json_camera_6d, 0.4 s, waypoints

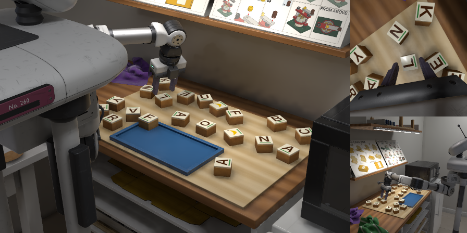R -38 -93 1740, -15 73 67, 87 -22 44, 54. Base. Camera 1624, 0 -89 -45
{"arm": {"position": [-0.038, -0.093, 1.740], "rotation": [-0.467, -0.647, 0.602, 0.871, -0.221, 0.439], "gripper": 0.054}, "base": [0.000, 0.000, 0.000]}

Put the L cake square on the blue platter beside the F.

{"arm": {"position": [-0.039, -0.073, 1.751], "rotation": [-0.470, -0.648, 0.599, 0.870, -0.225, 0.439], "gripper": 0.054}, "base": [0.000, 0.000, 0.000]}
